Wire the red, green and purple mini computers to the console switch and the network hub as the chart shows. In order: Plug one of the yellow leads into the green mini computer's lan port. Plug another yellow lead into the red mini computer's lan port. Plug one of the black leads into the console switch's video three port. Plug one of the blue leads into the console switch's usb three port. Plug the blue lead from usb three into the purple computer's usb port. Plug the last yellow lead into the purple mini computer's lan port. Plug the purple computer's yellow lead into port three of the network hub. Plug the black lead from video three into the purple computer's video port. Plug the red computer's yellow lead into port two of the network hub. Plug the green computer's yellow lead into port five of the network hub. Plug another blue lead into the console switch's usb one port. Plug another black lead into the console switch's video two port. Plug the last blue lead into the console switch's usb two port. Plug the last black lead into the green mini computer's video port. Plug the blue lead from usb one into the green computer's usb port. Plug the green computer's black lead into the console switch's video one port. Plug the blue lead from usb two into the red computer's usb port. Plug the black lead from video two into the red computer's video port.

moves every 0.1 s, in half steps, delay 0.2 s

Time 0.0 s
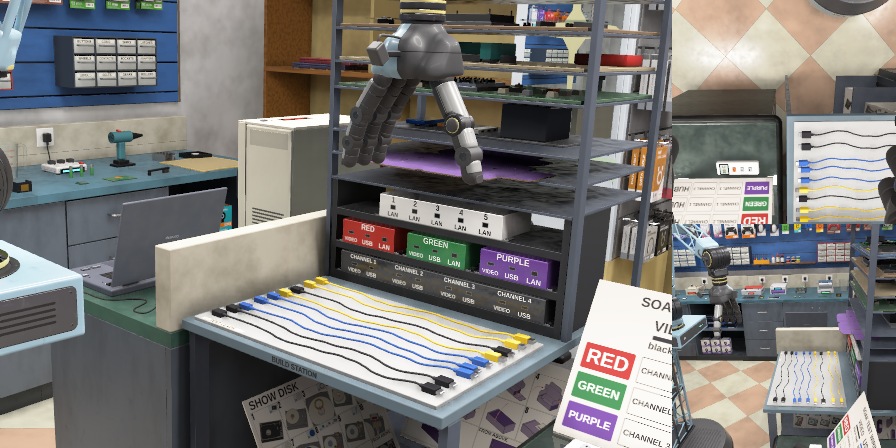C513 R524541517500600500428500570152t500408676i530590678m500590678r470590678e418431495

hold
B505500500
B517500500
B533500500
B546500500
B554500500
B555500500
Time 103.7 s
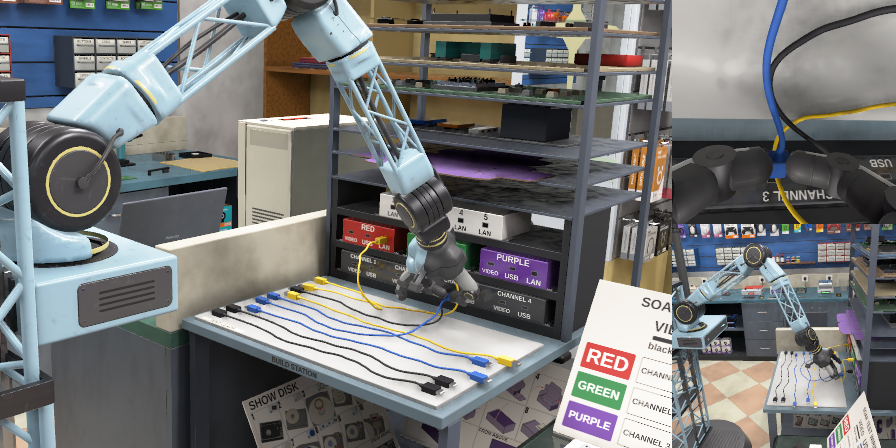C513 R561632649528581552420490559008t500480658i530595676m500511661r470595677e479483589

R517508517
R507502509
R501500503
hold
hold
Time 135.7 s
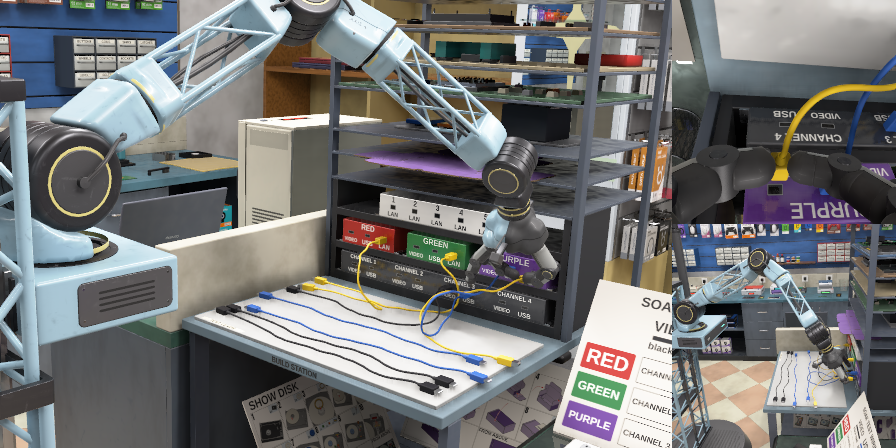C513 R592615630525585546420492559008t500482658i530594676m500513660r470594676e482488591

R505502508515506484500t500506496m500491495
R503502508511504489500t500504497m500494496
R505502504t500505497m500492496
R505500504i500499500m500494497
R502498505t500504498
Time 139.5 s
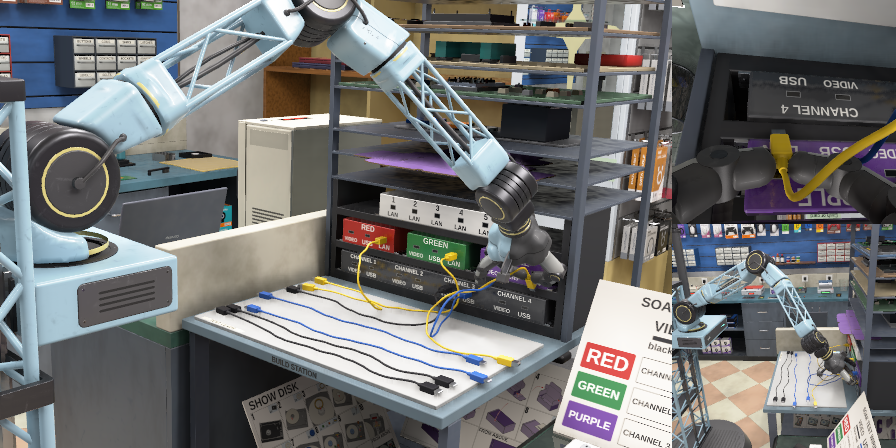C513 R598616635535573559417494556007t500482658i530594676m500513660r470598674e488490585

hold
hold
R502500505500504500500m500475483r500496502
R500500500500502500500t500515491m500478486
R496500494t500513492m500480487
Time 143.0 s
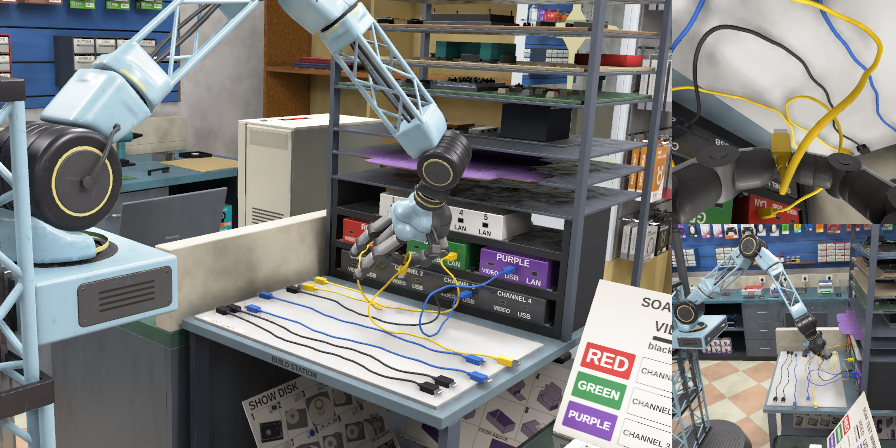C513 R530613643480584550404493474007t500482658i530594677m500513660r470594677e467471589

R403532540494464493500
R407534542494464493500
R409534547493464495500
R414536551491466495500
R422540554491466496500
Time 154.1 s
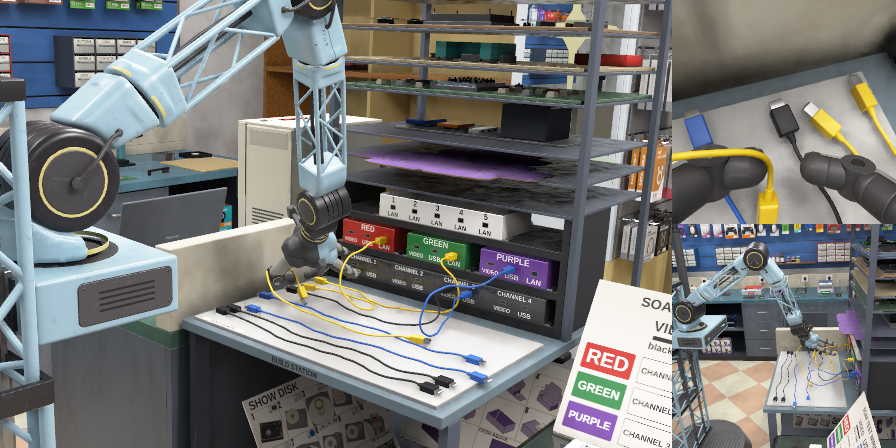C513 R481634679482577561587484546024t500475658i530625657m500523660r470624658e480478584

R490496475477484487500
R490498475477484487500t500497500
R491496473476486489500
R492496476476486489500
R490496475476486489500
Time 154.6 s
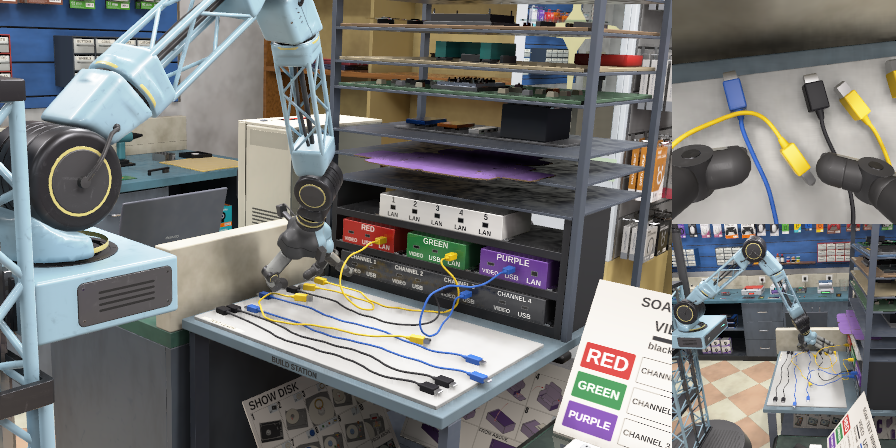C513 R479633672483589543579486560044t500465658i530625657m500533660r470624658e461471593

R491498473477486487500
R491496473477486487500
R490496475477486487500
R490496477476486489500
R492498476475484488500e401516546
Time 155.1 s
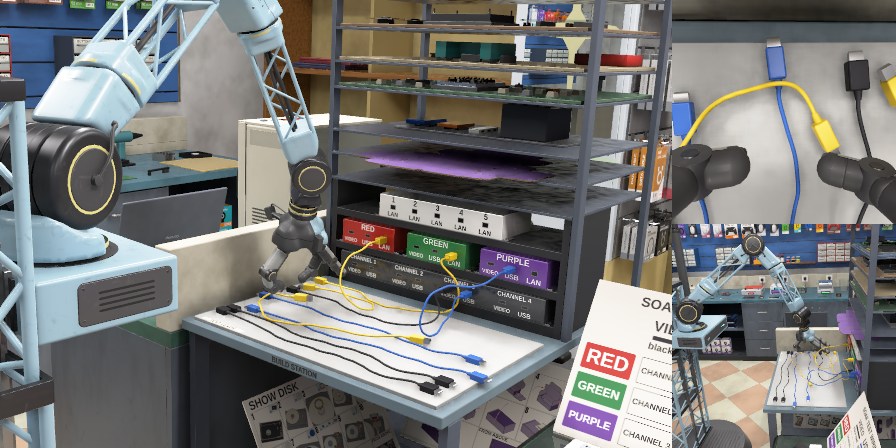C513 R477633664488597523569491572045t500465658i530625657m500533660r470624658e440469603

R492498476475484486500e394522547
R490498477479486488500e398524542
R493498485486492492500e434518526
hold
hold
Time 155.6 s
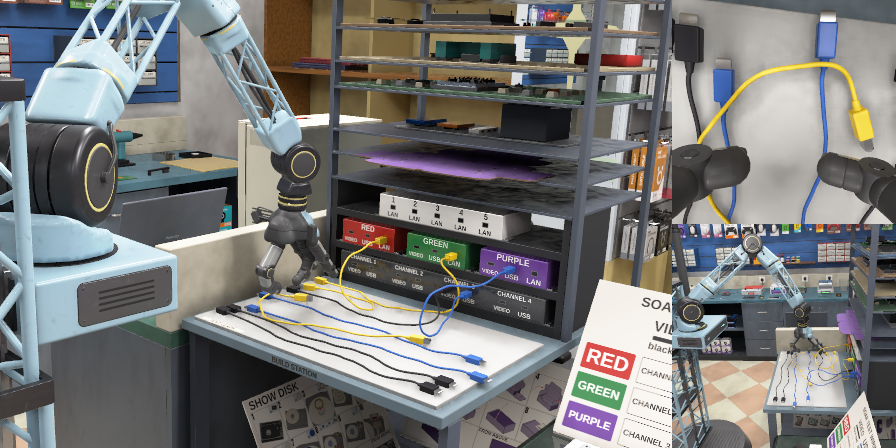C513 R475632658496600504559499581045t500465658i530625657m500533660r470624658e419473612

hold
R501490496500494500500t500499500m500498500r500501499
R506480490500488500500t500503500m500495500e492490493
R513478482502480501500t500506500m500492500e497488490
R517482479503472503500t500510500m500494500e514486486
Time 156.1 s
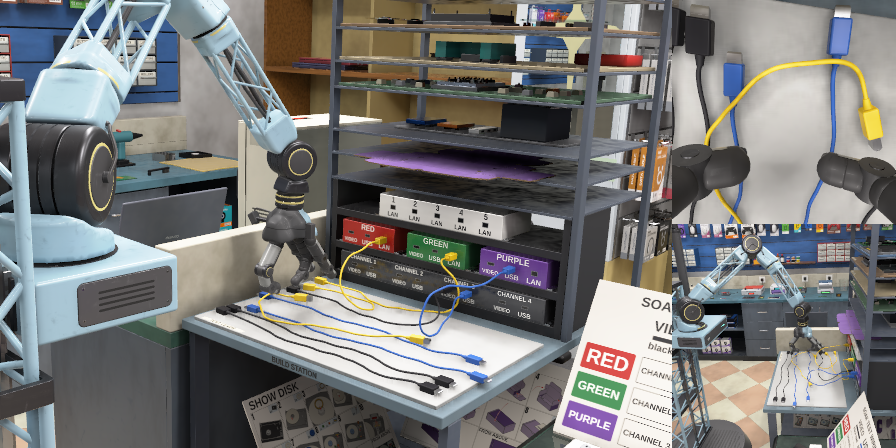C513 R475631657497600502557500582044t500465658i530625657m500532660r470623658e418473611

R527484469504468501500t500506500m500495500e537476476
R538484461507468498500t500504500m500495500e556466459
R550480453510468495500t500502500e567458448
R561476446514470492500t500502500e568456438
R569474443516478487500t500503499e564454432
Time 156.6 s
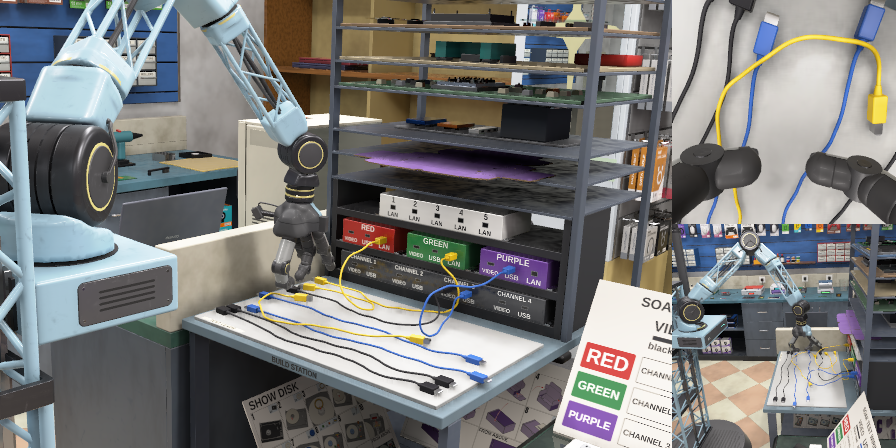C513 R482627649496600506533496594028t500473658i530625657m500523660r470623659e428465603

R571474442516484485500t500501499i500499501m500496499e562458427
R567474448515492482500t500501499i500499500m500500501e556462431
R562478455513498482500t500501499m500497499
R558480460513502483500t500501500i500501499m500502500r500503497
R553484462510504485500i500505496m500501500
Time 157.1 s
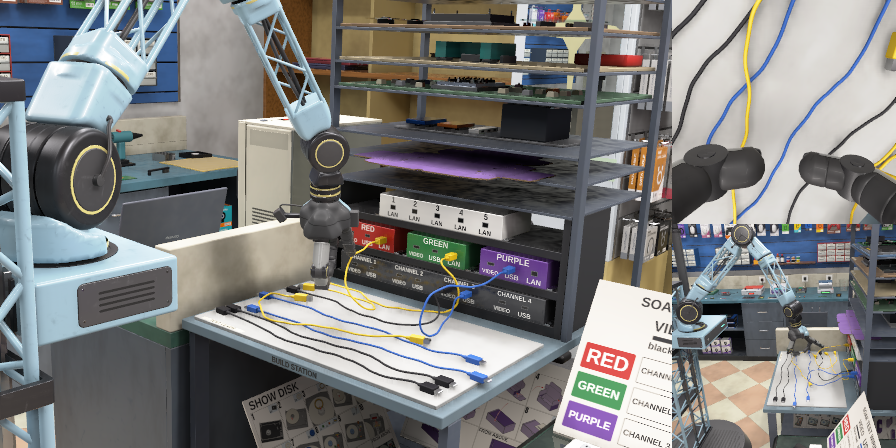C513 R500620636508598519516480597022t500475658i530623658m500520660r470623659e443455586

R549486467508506484500i500505496
R543488471508506484500
R546490470508508484500
R554492465505510481500
R558492465504514478500
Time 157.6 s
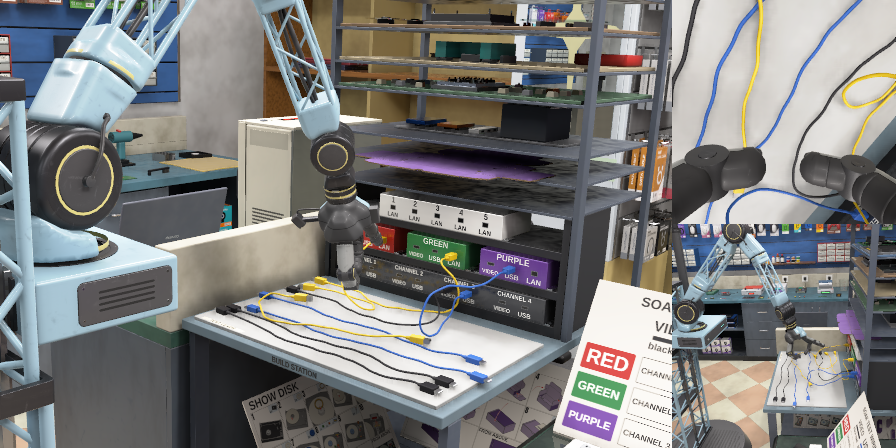C513 R513616627523594527516469594022t500475658i530624657m500521660r470623659e455451571

R557504468496516477500
R558518471488516476500e508522529
R542532484481510482500e491532563
R526542488478506490500e483538579
R516544498477502493500e484542582
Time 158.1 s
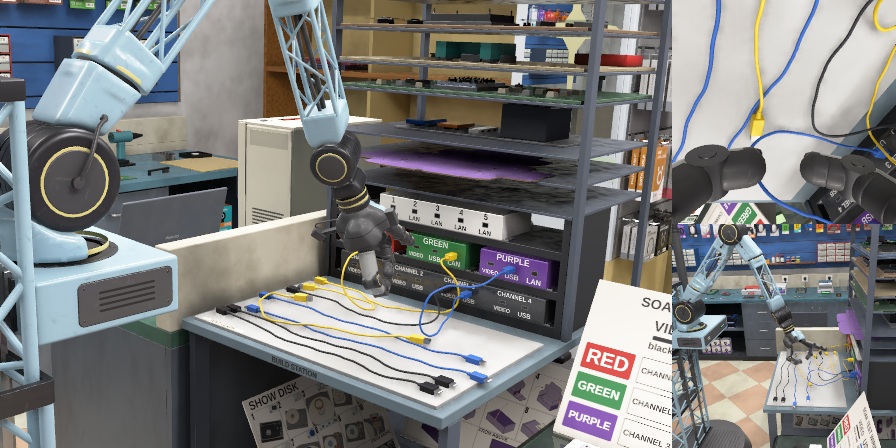C513 R529617619543588519522469593022t500476658i530624658m500521660r470622659e462454570

R509550504475498497500e498546568
R506554507477496500500e510548553
R505552504484498502500e517544541
R507542505491498501500e515536529
R506522502
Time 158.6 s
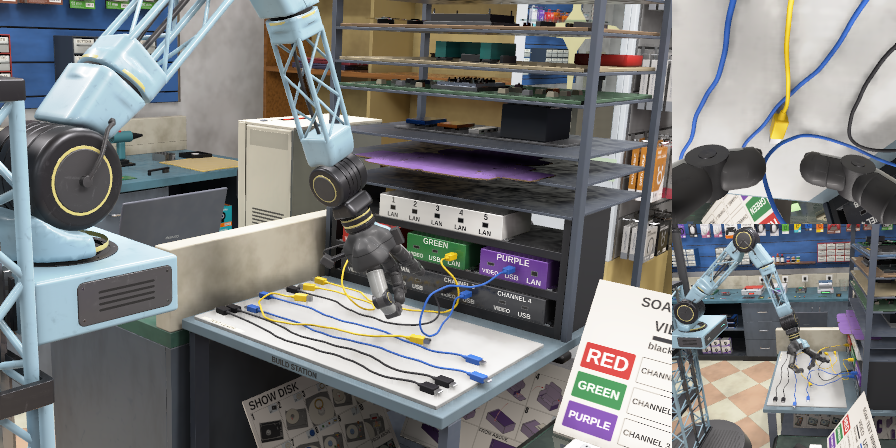C513 R532629618545589503521486597022t500476658i530623658m500521660r470622659e461463584

R502506501
R500498500
hold
R502504501
R504510501500498500500
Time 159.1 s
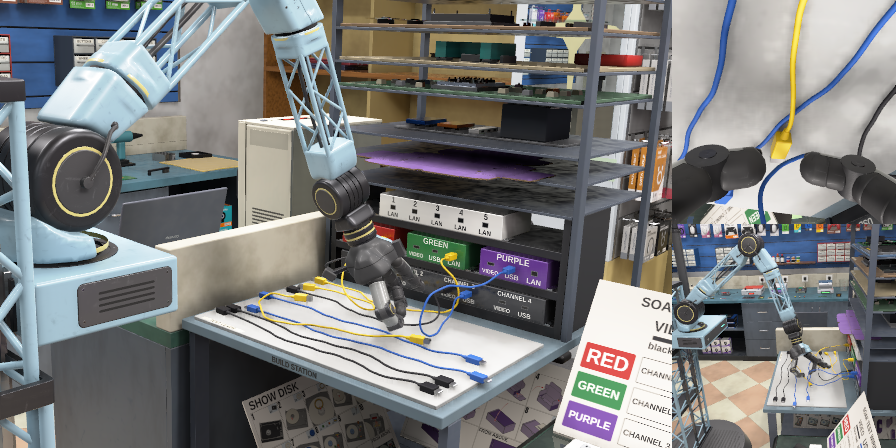C513 R533634618545589500520490597022t500476658i530623658m500521660r470622659e463468588

R507518503500494500500
R509522504500492500500
R510522502500494500500
R509520499
R511518500
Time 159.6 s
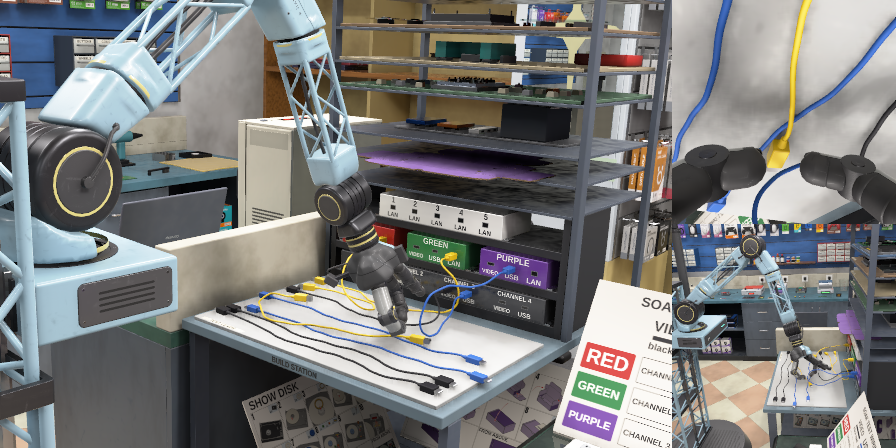C513 R535638619545589502516490598022t500476658i530623658m500521660r470622659e465472591

R511514498
R511510498
R512506496
R511502498
hold
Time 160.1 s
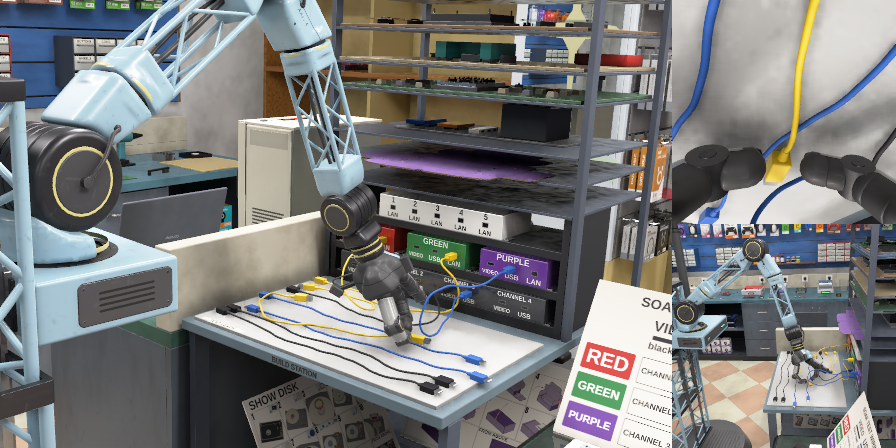C513 R537642619545589502516490598022t500476658i530623658m500521660r470622659e467475592

hold
Rr500502498
Rt500504500m500496500
Rt500505500m500495500
Rt500505500
Rt500504500m500495500
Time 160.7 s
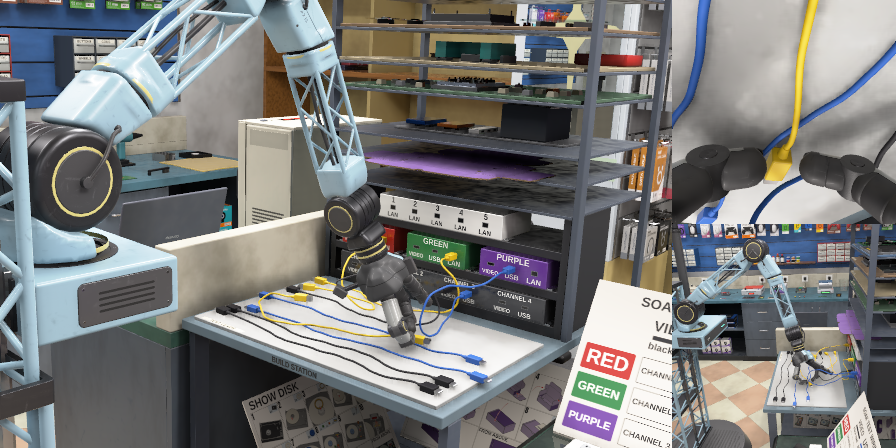C513 R538642618545589502516490598018t500478658i530623658m500519660r470622660e468475592

Rt500503500m500495500
Rt500503500m500495500
R500500500500498500500t500499499i500501499m500499499
Rt500501499i500499501m500498498r500501499
Ri500497503r500498501
Rt500502499i500496504m500497499r500497502
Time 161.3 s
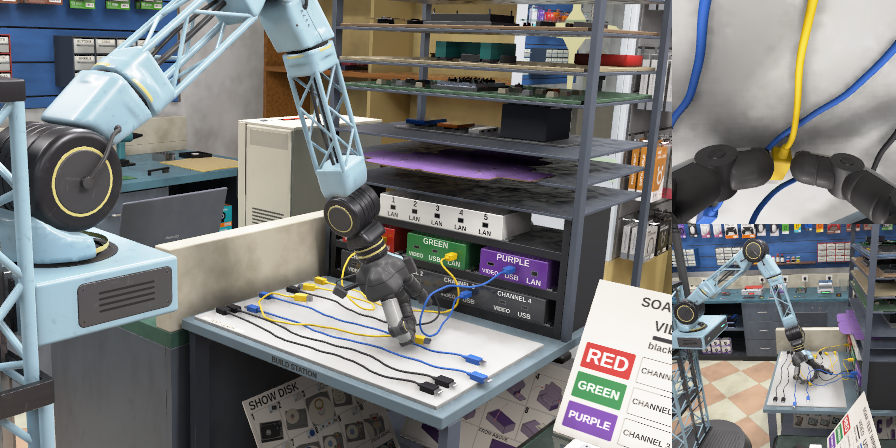C513 R538642618545589502515490598011t500480658i530623658m500514660r470621660e468475591

Ri500496504r500498501
Rr500501499
Ri500498502
Rt500504499i500498501m500496499
R502498501i500498502
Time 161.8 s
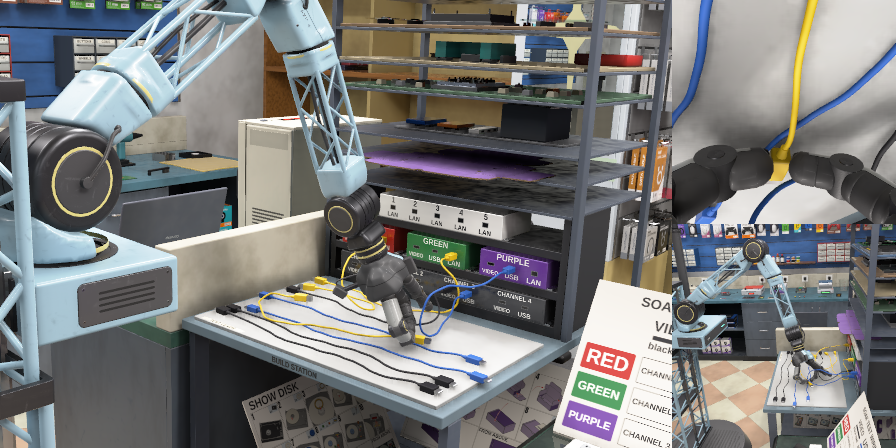C513 R538642618545589502515490598010t500481658i530617663m500513659r470613667e468475591

R500492500r500505496
R497488501t500504498i500498501m500495498
R487486506t500504498i500500499m500494497
R475488510i500499500m500493497r500502498
R465484514i500493505r500499500
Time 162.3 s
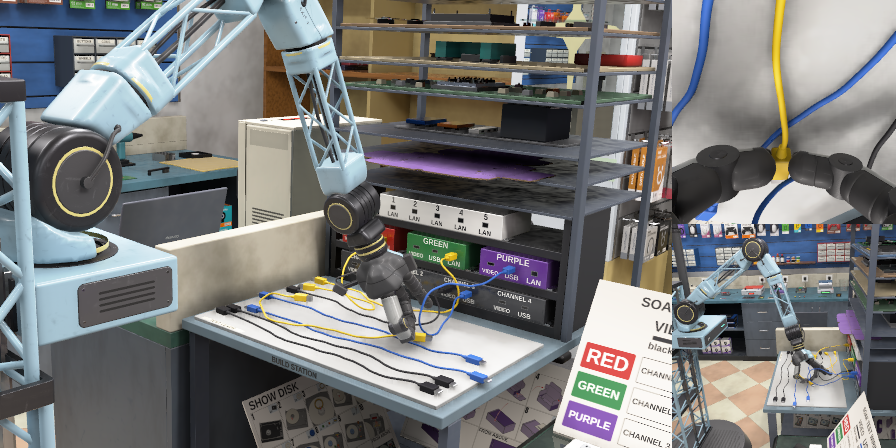C513 R538640619545589502515490598008t500482658i530614666m500513660r470614666e466473591

R459478517i500492505r500497502
R461466517i500492505r500498501
R467454513i500492505
R477460509t500505497i500492505m500493496r500501499
R490480503i500492504
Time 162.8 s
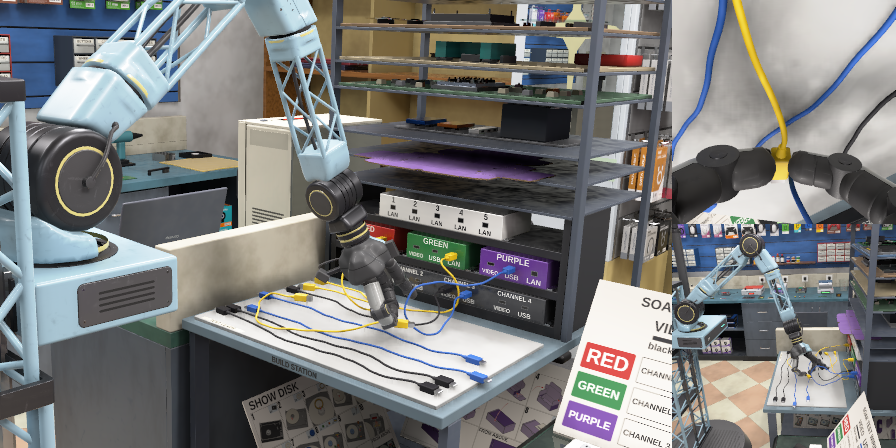C513 R528633623545589502515490598008t500482658i530606670m500513660r470605672e460467589

Ri500494503
R502502501t500504498i500496502
Ri500496502
hold
hold
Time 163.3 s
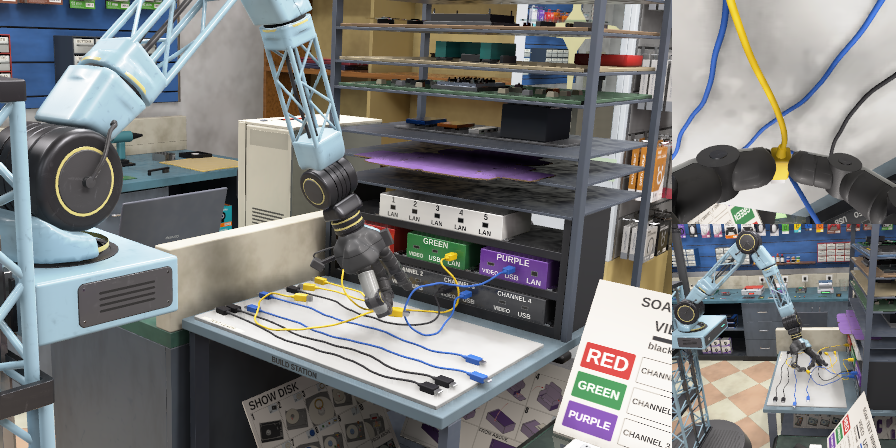C513 R527630623545589502515490598008t500482658i530597675m500513660r470603674e459465588

R495498496
R487492489
R481482482
R478470479
R481458478
R487448478
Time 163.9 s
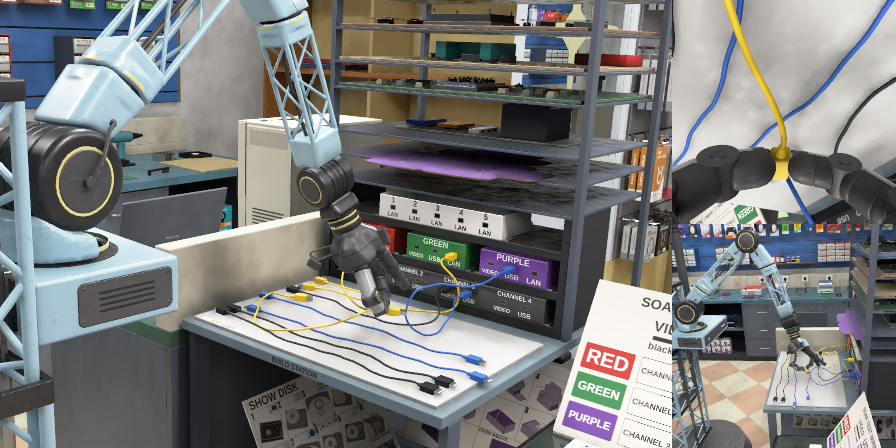C513 R524628621545589502515490598008t500482658i530595676m500513660r470603674e456461585

R493430485t500505497
R498410493t500506497m500491495
R504398501496494494500m500490494
R507400503492484486500t500507496m500488493
R515414506489476483500t500508495m500487492
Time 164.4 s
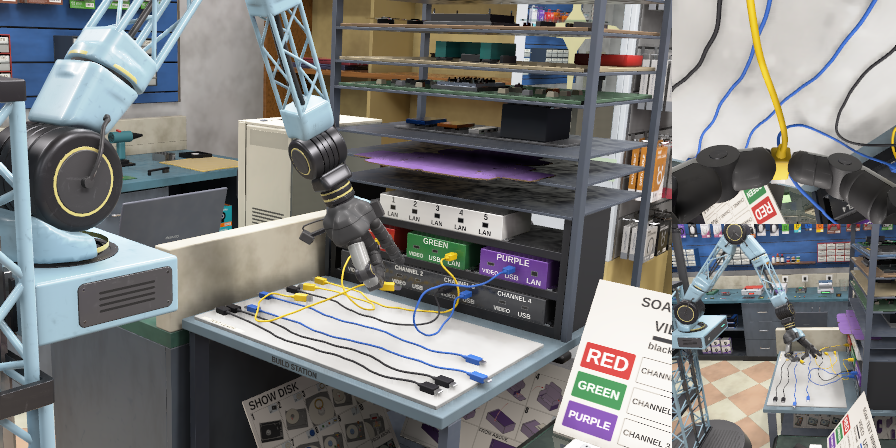C513 R522610617545589503515490598008t500482658i530595676m500513660r470603674e450448569

R526428506488472481500t500509495m500486492
R539444504489470483500
R547460505492468488500t500510495m500485492
R554474504495466492500
R563486503497464497500
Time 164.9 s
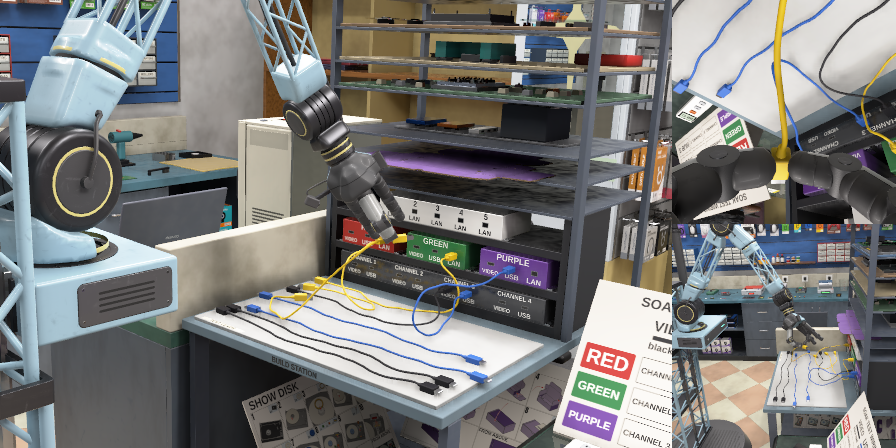C513 R529590618557582507490498599008t500482658i530595676m500513660r470603674e443441561

R570496503498464499500
R574506503501464503500
R578516504502464505500e549522506
R584520504503464508500e545532528
R588526506505464508500e552542539
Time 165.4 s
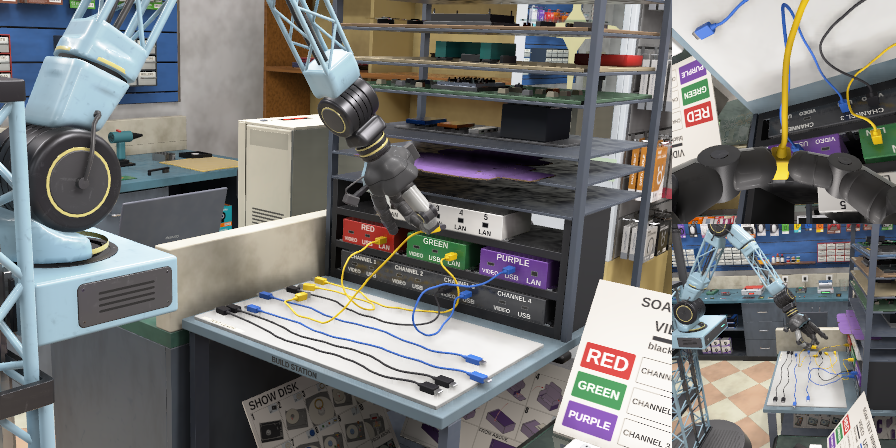C513 R545589620553582523459501591007t500483658i530595676m500513661r470603674e452444560

R597536505504460512500
R606544504504462512500t500508495m500486492r500505497
R601548504504468512500t500509494m500484490
R591550507505472510500
R585554513501476509500
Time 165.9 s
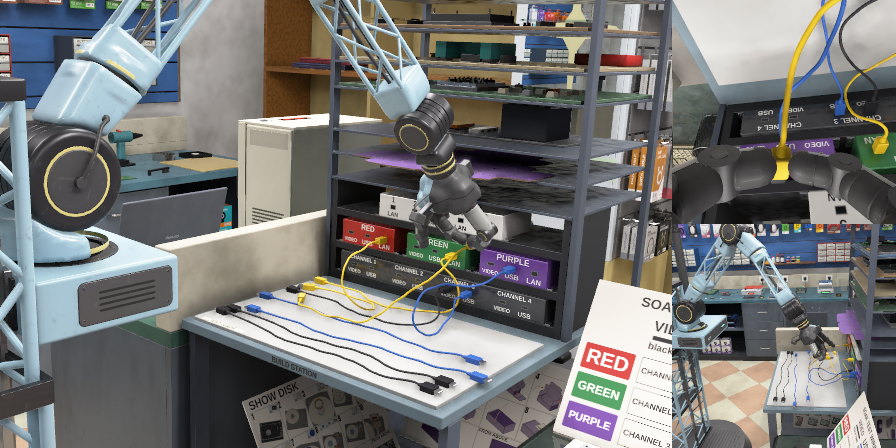C513 R569598621535585539433494574007t500483658i530595677m500513661r470604673e470459569

R573552515498482506500
R559544520497488503500t500508495m500486492
R543536523500494500500t500509495m500485491
R533532521
R518522513501500498500t500508495m500486491
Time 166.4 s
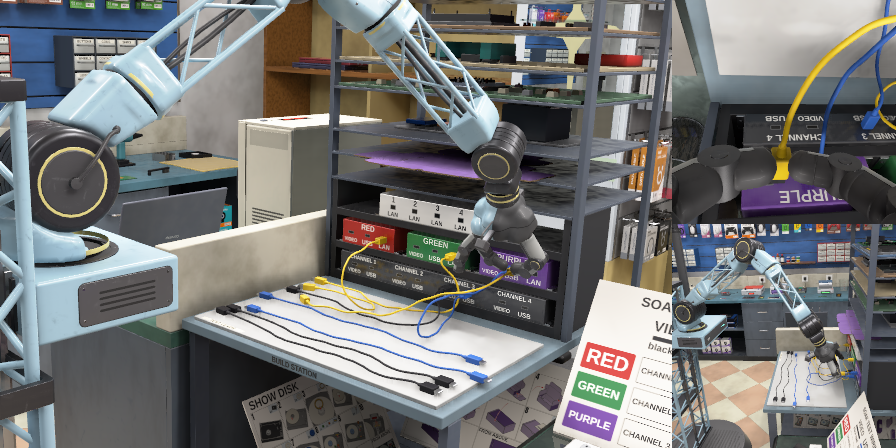C513 R587611625522588543421489561007t500483658i530595677m500513661r470607671e486478575

R507508509m500487492
Rt500505497i500499500m500491495
Rt500504497m500492495
hold
Ri500501500
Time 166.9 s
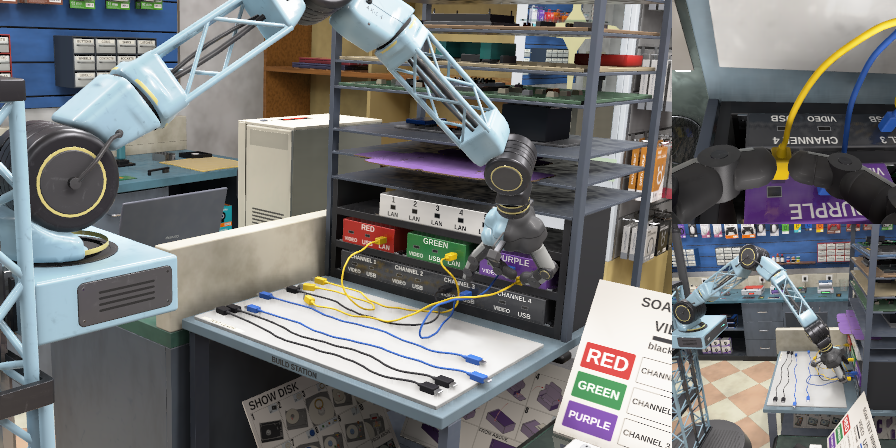C513 R591614628522587543421490561007t500483658i530594677m500513661r470607671e488481577

Rm500492496
hold
R503500503
R508498512
R514498518498500499500
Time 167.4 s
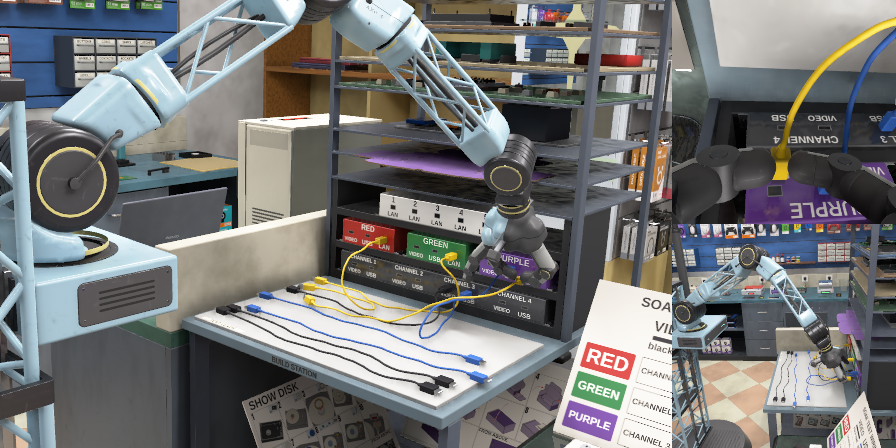C513 R591614628522587544421490561008t500482658i530595677m500513661r470607671e488481577

R516500519
R512502513
R507500509
R504498506499500497500
R504498506
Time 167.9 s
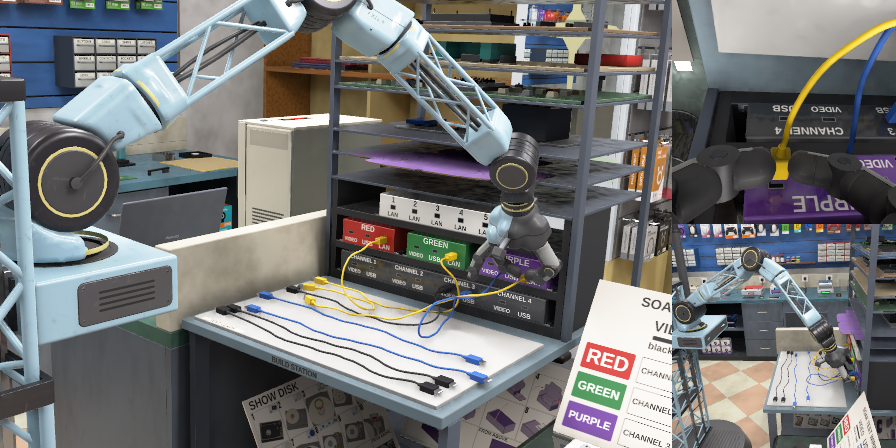C513 R594615632522588543421490561008t500482658i530595677m500513661r470607671e489485580

R502500505
R505500504
hold
Rt500505498m500491495
Rt500506497m500490494
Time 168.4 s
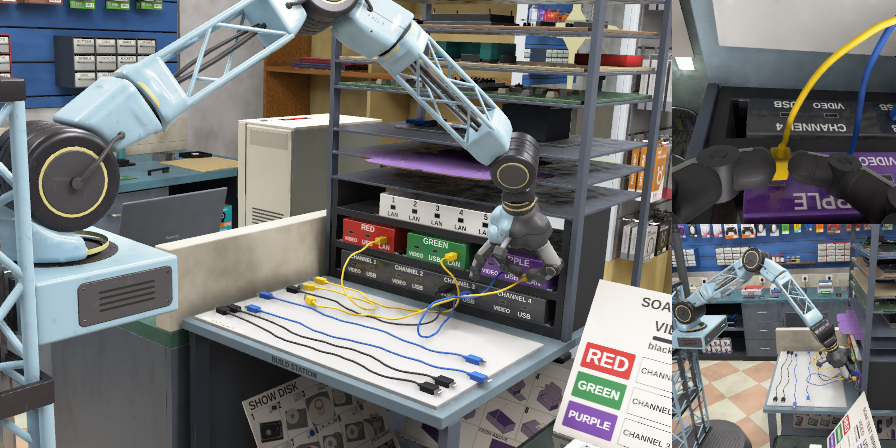C513 R595614633523588542421492561008t500482658i530595677m500513661r470607671e489485581

Rm500489493
R501500503t500508496m500487492
R503500503503500499500t500513493i500502499m500480487r500502498
R506500507505498498500t500517490m500474482
R508498507508496497500i500501499m500473481r500501499
